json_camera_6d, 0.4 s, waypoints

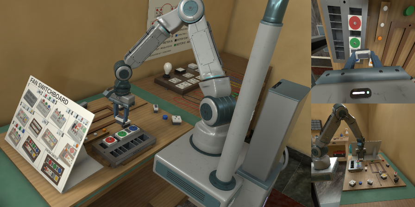R -156 60 1162, -10 87 48, -84 -33 44, 44. Base. Camera 1578, 10 -87 -48
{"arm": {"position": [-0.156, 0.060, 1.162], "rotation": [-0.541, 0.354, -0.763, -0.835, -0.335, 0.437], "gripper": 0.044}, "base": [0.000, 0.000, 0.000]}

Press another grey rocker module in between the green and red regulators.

{"arm": {"position": [-0.168, 0.106, 1.121], "rotation": [-0.656, 0.301, -0.692, -0.747, -0.385, 0.542], "gripper": 0.034}, "base": [0.000, 0.000, 0.000]}
